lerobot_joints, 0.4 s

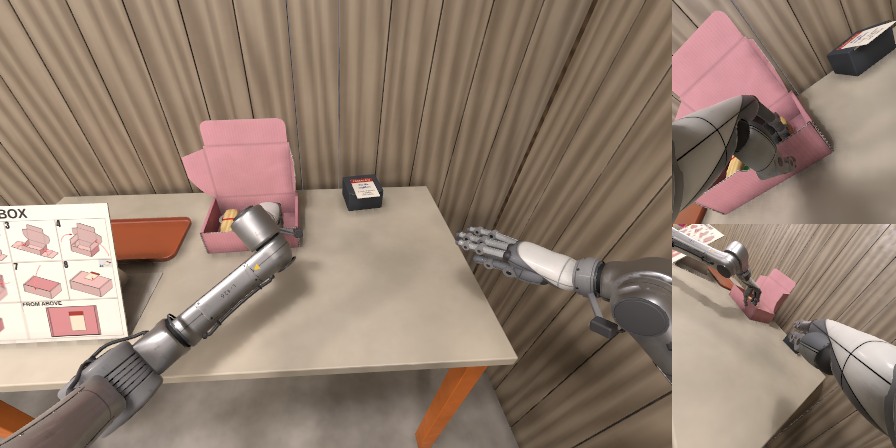R joints -3 48 9 133 70 -59 -12, 522 -334 921, 32 27 -91, 70 58 42, 36, tips 30 105 101, 29 152 109, 5 162 115, -19 157 105. L joints 38 22 -38 88 -2 -68 54, 777 143 846, 31 2 -95, -95 -6 -31, 21, tips 15 -29 134, 25 -67 136, 6 -67 135, -12 -66 132. Torso joints 691. Base. Head -2 39. Camera 140 -4 1400, 77 -2 -64, -3 -100 0
{"right_j1.pos": -3.5, "right_j2.pos": 48.0, "right_j3.pos": 9.0, "right_j4.pos": 132.7, "right_j5.pos": 70.4, "right_j6.pos": -58.9, "right_j7.pos": -11.5, "right_grip.pos": 34, "right_thumb_x.pos": 30.5, "right_thumb_y.pos": 104.9, "right_thumb_z.pos": 100.9, "right_index_x.pos": 28.7, "right_index_y.pos": 151.6, "right_index_z.pos": 108.9, "right_middle_x.pos": 4.6, "right_middle_y.pos": 162.0, "right_middle_z.pos": 114.9, "right_ring_x.pos": -19.1, "right_ring_y.pos": 156.7, "right_ring_z.pos": 105.0, "left_j1.pos": 38.2, "left_j2.pos": 21.9, "left_j3.pos": -38.1, "left_j4.pos": 88.4, "left_j5.pos": -1.7, "left_j6.pos": -67.5, "left_j7.pos": 54.5, "left_grip.pos": 20, "left_thumb_x.pos": 15.1, "left_thumb_y.pos": -29.3, "left_thumb_z.pos": 133.9, "left_index_x.pos": 24.8, "left_index_y.pos": -66.8, "left_index_z.pos": 135.6, "left_middle_x.pos": 6.5, "left_middle_y.pos": -66.8, "left_middle_z.pos": 135.3, "left_ring_x.pos": -11.6, "left_ring_y.pos": -66.4, "left_ring_z.pos": 131.6, "t1.pos": 690.5, "forward.pos": 0.0, "left.pos": 0.0, "turn_left.pos": 0.0, "pan.pos": -1.8, "tilt.pos": 39.4}

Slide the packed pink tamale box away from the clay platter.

{"right_j1.pos": -3.6, "right_j2.pos": 47.9, "right_j3.pos": 9.0, "right_j4.pos": 132.7, "right_j5.pos": 70.4, "right_j6.pos": -58.9, "right_j7.pos": -11.6, "right_grip.pos": 35, "right_thumb_x.pos": 30.2, "right_thumb_y.pos": 104.6, "right_thumb_z.pos": 100.3, "right_index_x.pos": 29.1, "right_index_y.pos": 154.7, "right_index_z.pos": 104.8, "right_middle_x.pos": 4.6, "right_middle_y.pos": 165.5, "right_middle_z.pos": 110.3, "right_ring_x.pos": -18.7, "right_ring_y.pos": 156.4, "right_ring_z.pos": 105.8, "left_j1.pos": 37.8, "left_j2.pos": 18.9, "left_j3.pos": -39.8, "left_j4.pos": 90.2, "left_j5.pos": -4.9, "left_j6.pos": -70.8, "left_j7.pos": 56.1, "left_grip.pos": 8, "left_thumb_x.pos": 16.3, "left_thumb_y.pos": -34.5, "left_thumb_z.pos": 134.4, "left_index_x.pos": 24.9, "left_index_y.pos": -60.8, "left_index_z.pos": 135.2, "left_middle_x.pos": 6.5, "left_middle_y.pos": -61.4, "left_middle_z.pos": 135.0, "left_ring_x.pos": -11.7, "left_ring_y.pos": -61.5, "left_ring_z.pos": 131.5, "t1.pos": 691.3, "forward.pos": 0.0, "left.pos": -0.1, "turn_left.pos": 0.0, "pan.pos": -1.7, "tilt.pos": 39.5}
